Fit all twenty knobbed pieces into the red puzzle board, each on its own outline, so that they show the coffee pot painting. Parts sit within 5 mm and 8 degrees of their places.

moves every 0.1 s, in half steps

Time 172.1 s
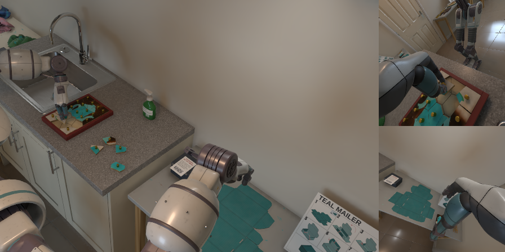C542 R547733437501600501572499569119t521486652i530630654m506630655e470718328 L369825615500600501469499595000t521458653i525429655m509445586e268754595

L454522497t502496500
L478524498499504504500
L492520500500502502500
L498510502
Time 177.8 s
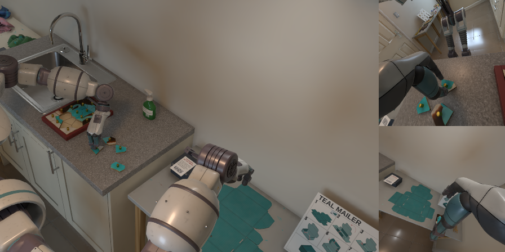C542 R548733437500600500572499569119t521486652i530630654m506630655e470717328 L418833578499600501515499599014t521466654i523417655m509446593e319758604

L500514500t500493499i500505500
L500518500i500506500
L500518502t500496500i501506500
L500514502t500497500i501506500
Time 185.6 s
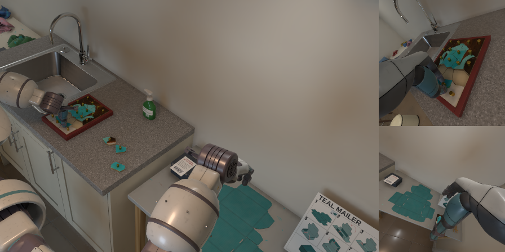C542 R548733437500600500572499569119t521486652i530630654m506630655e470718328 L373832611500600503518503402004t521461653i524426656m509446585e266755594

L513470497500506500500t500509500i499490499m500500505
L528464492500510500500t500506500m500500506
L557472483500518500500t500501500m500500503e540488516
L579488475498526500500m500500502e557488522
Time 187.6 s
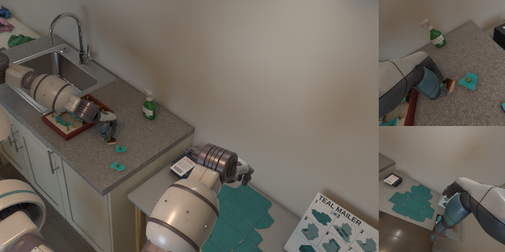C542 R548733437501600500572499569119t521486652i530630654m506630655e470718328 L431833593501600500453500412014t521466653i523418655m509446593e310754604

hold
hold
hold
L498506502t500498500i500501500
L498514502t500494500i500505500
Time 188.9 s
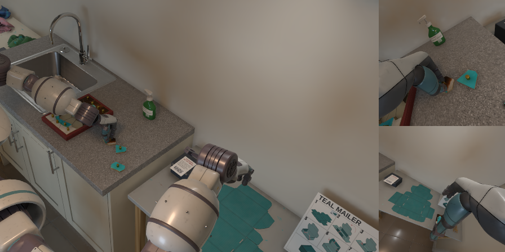C542 R548733437500600500572499569119t521486652i530630654m506630655e470718328 L431838593500600501453500412000t522456654i524427655m509446593e310756604

Lm500500496
Lt500495499i501505499m500501496
L500494500m500500496
L500484500e500486500
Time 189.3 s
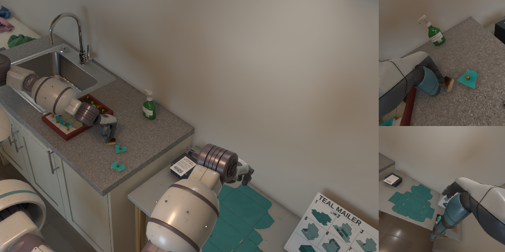C542 R548733437500600500572499569119t521486652i530630654m506630655e470718328 L431837593500600501453500412000t521456653i524427655m509446587e310756604

L498464502500504500500e490474500
L489446506500508500500
L464444517498520500500
L441452529498534500500
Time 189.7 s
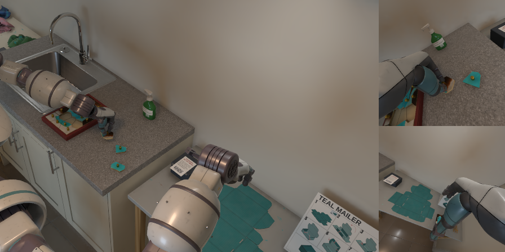C542 R548734437500600501572499569119t521486652i530630654m506630655e470718328 L427827596499600500444500417000t521456653i524427655m509446587e304751604

L421474539498544500500
L411490543498550498500e362496467
L409500545498552498500e367498460
L411500545500552500500
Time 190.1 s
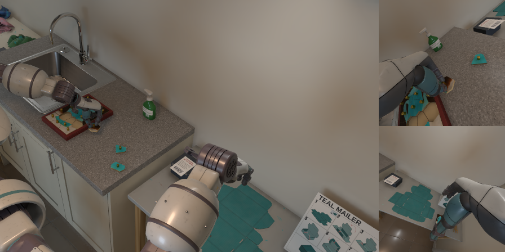C542 R547733437501600501572499569119t521486652i530630654m506630655e470718328 L409825604500600500418500442000t521456653i524427655m509446587e276750598

L413500543500552500500
L416500542498550500500
L424506540498544500500
L436514534498538500500
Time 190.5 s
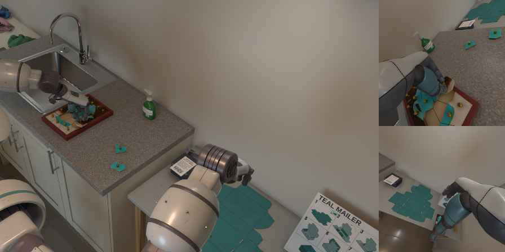C542 R547733437500600501572499569119t521486652i530630654m506630655e470718328 L392826613499600500404500473000t521456653i524427655m509446587e257752590

L457522522498526500500
L479524512498512500500
L493520503
L498510502
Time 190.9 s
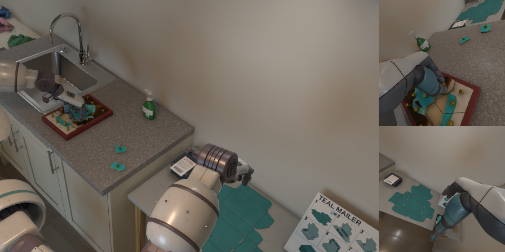C542 R548733437500600500572499569119t521486652i530630654m506630655e470718328 L388830615500600499402500482000t521456653i524427655m509446587e253753587

L500504500
hold
L500500500
hold
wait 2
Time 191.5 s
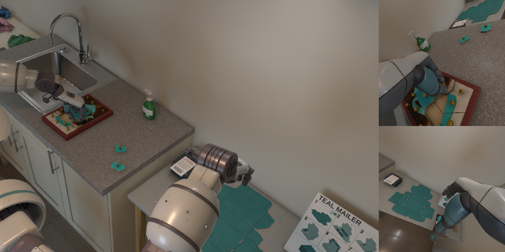C542 R548733437500600500572499569119t521486652i530630654m506630655e470718328 L388830615500600499402500481000t521456653i524427655m509446587e253753588

Lt502496499m500500499
L498500502500494498500
L498502502501490496500
L498504502
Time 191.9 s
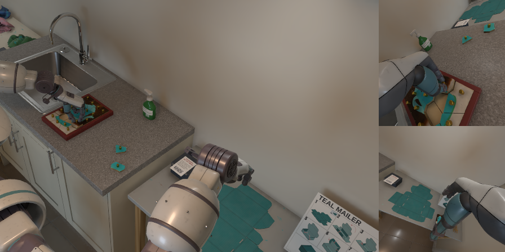C542 R548733437500600500572499569119t521486652i530630654m506630655e470718328 L388830615501600500403501477000t522456653i524427655m509446586e252753587

L498506500
L500508500
L500510500
L500508500
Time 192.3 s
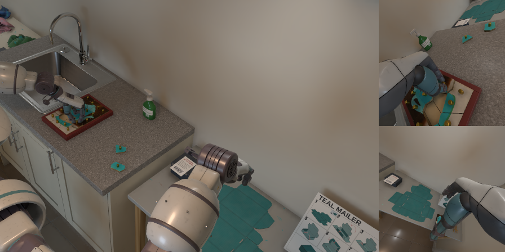C542 R548733437500600500572499569119t521486652i530630654m506630655e470718328 L388832615501600500403501477000t522456653i524428655m509446586e252754587

L500506498
L500506498
hold
L502502500
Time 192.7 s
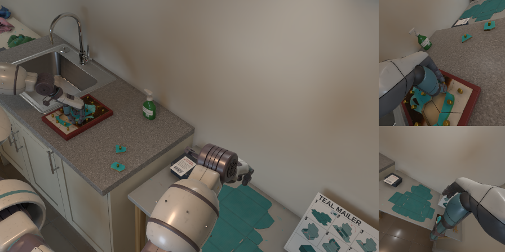C542 R548733437500600500572499569119t521486652i530630654m506630655e470718328 L388833615501600500403501477000t522456653i524428655m509446586e252754587

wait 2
Lt501496499i500503499
Lt500499500i500501500
Lt500501500i500499500
hold
Lt500501500i500499500
Lt500501500i500499500
L500494500t501503500i500497500
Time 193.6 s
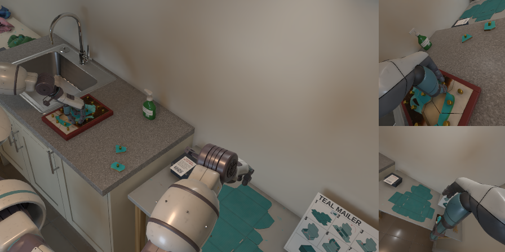C542 R548733437500600500572499569119t521486652i530630654m506630655e470718328 L388833615501600500403501477001t522458654i524426655m509446586e253754587

L502484498500502500500t500507500i499494500m500500502
L511470494500504500500t500509500i499492500m500500504
L526464485500508502500t500506500m500501504e520484512
L556472467500516502500m500500503
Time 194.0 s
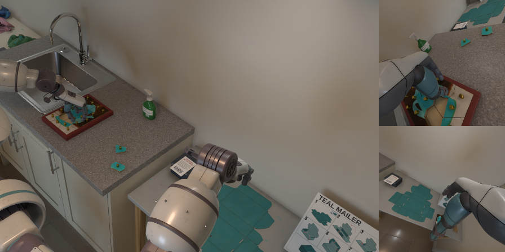C542 R547733437501600500572499569119t521486652i530630654m506630655e470718328 L391827613501600500402501481013t522466654i523418655m509446590e254752588

L583486454500526500500m499500503
L595500444500530502500
L597502444500530502500m500499502
L597500446500528500500e599488537
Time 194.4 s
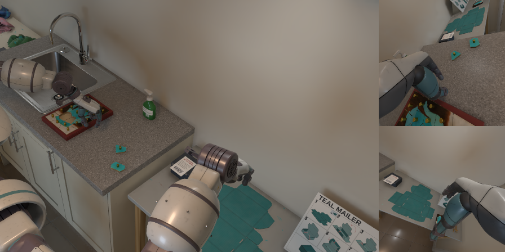C542 R548733437500600500572500569119t521486652i530630654m506630655e470717329 L411826601500600500400500503014t522466654i523418655m509446592e271751596

L593500444500528500500e599488533
L593498444500530500500e600492529
L594504442500530500500e601502525
L597498446500530498500t499500500e602500519
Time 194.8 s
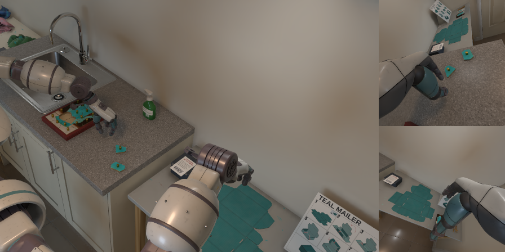C542 R548733437501600500572499569119t521486652i530630654m506630655e470718329 L431826589499600500403499524014t522467654i523418655m509445593e293749602

L592506448500528500500e607504514
L577516455500524500500e590510508
L558526465500518500500e571516504
L531532480500510500500e540518502
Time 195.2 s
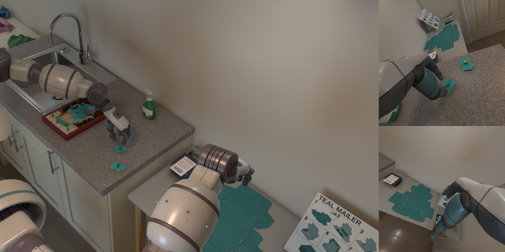C542 R548734437500600500572500569119t521486652i530630654m506630655e470717328 L446830580498600500408498539015t521467654i523418655m509445593e312751604

L514528493e516514501
L502518498e502510500
L500510500e500504500
hold
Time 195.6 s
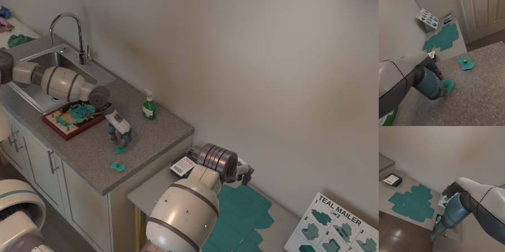C542 R547733437501600500572499569119t521486652i530630654m506630655e470718329 L446833580499600500408499540015t521467654i523418655m509445593e315753604

hold
hold
hold
hold
L498508500498502498500t500495500i500505500
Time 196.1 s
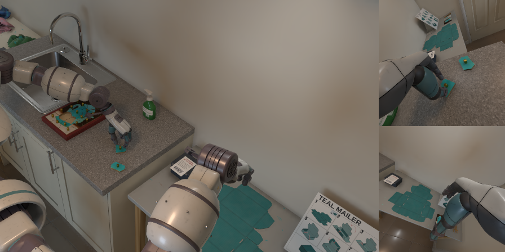C542 R548733437500600500572499569119t521486652i530630654m506630655e470718328 L447833580499600500408499540015t521467654i523418655m509445593e315753604

L498516500t500493500i500506500
L500520500i500506500
L502518500t500494500i501506500
L500514500t500494500i501506500
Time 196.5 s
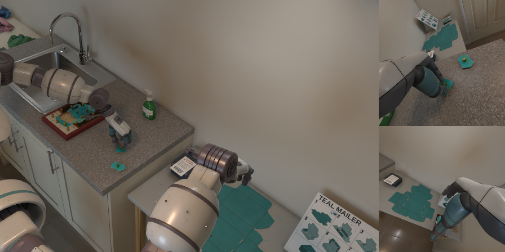C542 R548733437500600500572499569119t521486652i530630654m506630655e470718328 L447837580500600500409500540004t521460654i524425655m509445593e315755604

L500510500t500494500i501506500
L500504500t500494500i501506500
Lt500496498i500504498m500500499
Lm500500497
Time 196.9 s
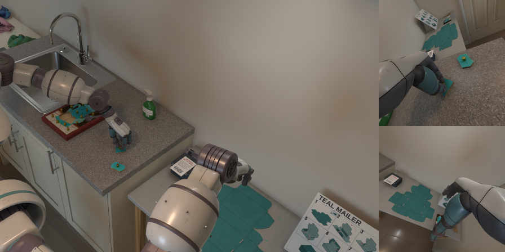C542 R547733437501600500572499569119t521486652i530630654m506630655e470718328 L447838580500600500409500540000t521456654i524428656m509445593e315756604

Lt501496498i501504498m500501496
Lm500500496
Lm500500496
L498496500
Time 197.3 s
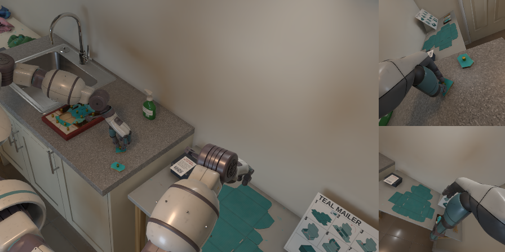C542 R548733437500600500572499569119t521486652i530630654m506630655e470718329 L447838580500600500409500540000t521457653i524428655m509445588e315756604

L498486500
L497464504500498500500e490478500
L490446508500494500500e480470500
L467442520500486500500e451468498
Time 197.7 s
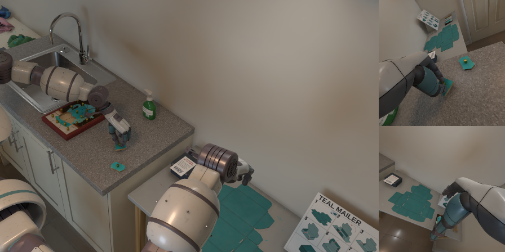C542 R548733437500600500572499569119t521486652i530630654m506630655e470718328 L446831581500600500408500539000t521457653i525428655m509445586e313752604

L440454533500478500500e426474495
L423470545500470500500e406480491
L416490550500466500500e405490486
L414500552500466502500e406496483
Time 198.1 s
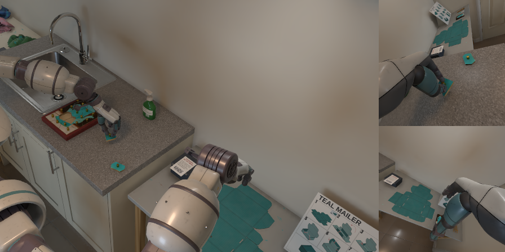C542 R547733437500600501572499569119t521486652i530630654m506630655e470718328 L431825589500600500402500519000t521456653i525428655m509445586e295748603

L416500552500466502500e406498479
L416500550500466502500e411502476
L414500550500466500500e412506472
L414498552500464500500
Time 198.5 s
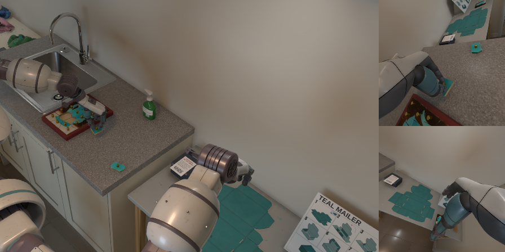C542 R548733437500600501572499569119t521486652i530630654m506630655e470717328 L414825600500600500400500494000t521456653i525428655m509445586e275748598

L412500549500464502500
L414500552502466502500
L416500552502466502500
L416500552500466500500
